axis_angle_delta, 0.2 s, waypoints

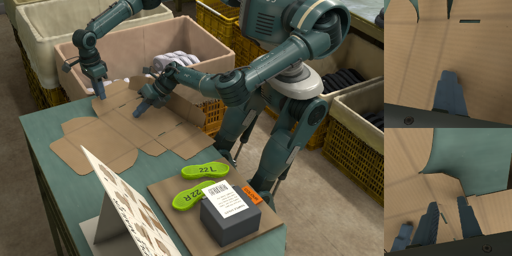R 579 -237 62, -10 14 -99, 10 -98 -15, 27. L 491 -127 17, 63 -22 -74, -78 -23 -59, 0. Base. Camera 972 1055 966, -40 -67 -62, -87 50 2

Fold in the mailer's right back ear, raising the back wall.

right position: 0.7 -1.0 -0.3; rotation: 0.82 -0.34 0.46 7.6; gripper: 5.8
left position: -0.1 0.0 -1.6; rotation: 0.12 0.99 -0.04 1.6; gripper: 0.0
base: 0.0 0.0 0.0
